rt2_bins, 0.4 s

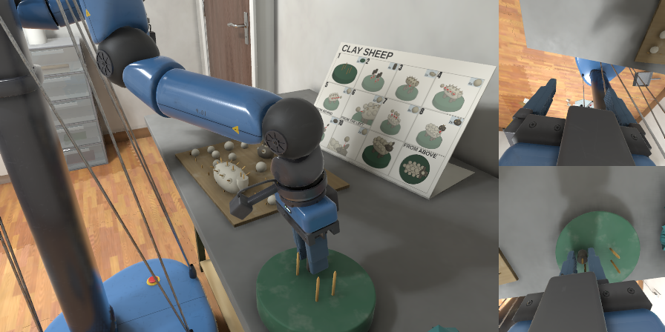R 303 -545 62, 17 0 -98, 0 -100 0, 25. L 177 216 201, -7 0 -100, 0 -100 0, 94. Base. Camera 59 -916 454, 32 82 -47, 92 -38 -4

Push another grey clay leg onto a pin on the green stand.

0 134 141 157 129 130 128 175 128 128 128 128 128 128 0 128 128 128
